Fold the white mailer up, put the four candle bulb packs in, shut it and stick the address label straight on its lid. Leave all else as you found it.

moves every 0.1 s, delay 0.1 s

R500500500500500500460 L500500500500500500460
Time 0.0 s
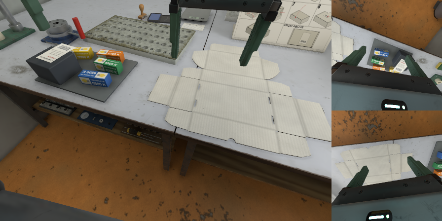C551 R519543314500600500402500520110e582506274 L425537333499600500402499521110e380494272 E512551

R498504503499504502500 L497498506505500501500
R496509508497511504500 L493494515514499503500
R494516514494518507500 L488489526524498505500
R491522519492525511500 L484484535532498507500
R489526523491529513500 L484479539537499507500
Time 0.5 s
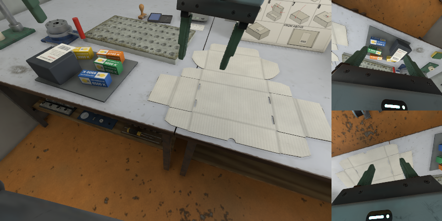C551 R516548318491599494408494540070e582509276 L421534341493597525402489517095e378494269 E512551

R488526525490531513500 L486474537538500506500
R488526526490532513500 L491469532539503504500
R488526526491531513500e503523506 L498465525539506503500
R488526527491531513500e505522505 L506460517539510501500
R489525527491532513500e504521503 L513457509537514500500
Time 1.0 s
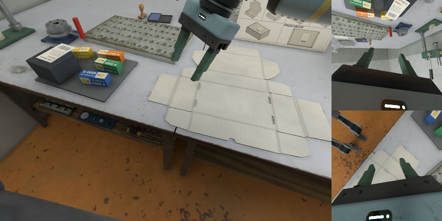C551 R510562332462592490449488585070e582522281 L417518358490556582404472508070e369500260 E512551

R489525527491531514500 L517456500536517499500e478539493
R490524527492529513500 L520457492535518500500
R492521523493525510500 L523462482534520502500
R494514517495519508500 L526463471534521504500
R497508510497511505500 L527470462532522507500
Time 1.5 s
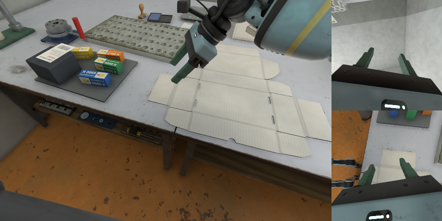C551 R505575345441581502501498600070e583534282 L428495354522494597409462519070e358519256 E512552

R499503504 L528478456531522510500
L529489452531521514500
L530500449530520518500
R500500500500500500500 L533513449528519520500
L535526451526518522500
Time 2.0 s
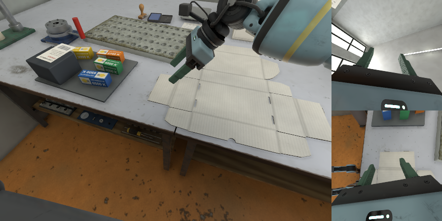C551 R504576347439579505508500600070e584536283 L444488329563458565432430520070e353542252 E512552

L536536455524517522500
L536544460521517521500
L536548465517517520500
L536552469514517519500
L530547474511515515500
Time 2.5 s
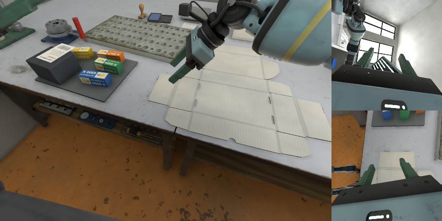C551 R504576347439579505508500600070e584536283 L463510307592470525469405503070e354555251 E512552

L522538481508512511500
L518532485506510509500
L517531486505509508500
L517535485505510508500
L519540484505512508500
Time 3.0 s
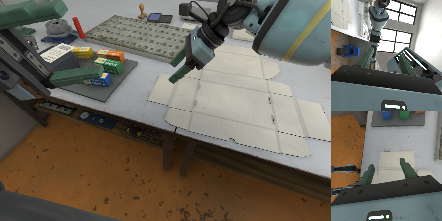C551 R504576347439579505508500600070e584536283 L475530297599486502487401494070e355554257 E512552

L520543483505513509500
L520550481506516511500
L519557479508520513500
L515562479511524515500
L508561481514526516500
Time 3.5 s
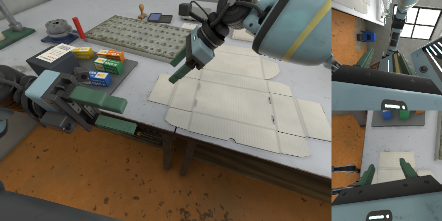C551 R504576347439579505508500600070e584536283 L486557286595507470502402482070e364566268 E512551

L498557483517528517500
L490551486519529517500
L486544492520528517500e524500527
L484538496522527517500
L487528502524524517500
